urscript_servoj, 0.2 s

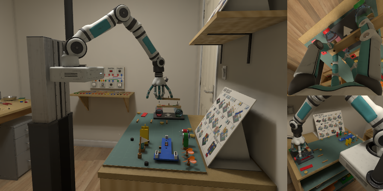R joints -35 46 95 -1 36 123, 534 335 1004, 4 2 -100, 4 -100 -2, 18, tips 0 -20 146, 89 -29 145, 8 13 145, -8 13 145, -89 -29 145. Torso joints 861. Base. Camera 601 -1149 1245, -12 98 -15, 99 12 1
servoj([-0.6154, 0.7994, 1.6610, -0.0108, 0.6294, 2.1528])
rq_move(226)
set_thumb([0.000, -0.020, 0.146])
set_index([0.089, -0.029, 0.145])
set_middle([0.008, 0.013, 0.145])
set_ring([-0.008, 0.013, 0.145])
set_little([-0.089, -0.029, 0.145])
set_torso([0.861])
set_base([0.000, 0.000, 0.0000])

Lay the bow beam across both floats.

servoj([-0.6181, 0.8041, 1.6589, -0.0028, 0.6234, 2.1416])
rq_move(250)
set_thumb([0.000, 0.008, 0.126])
set_middle([0.016, -0.007, 0.137])
set_ring([-0.015, -0.010, 0.135])
set_base([0.000, 0.000, 0.0002])
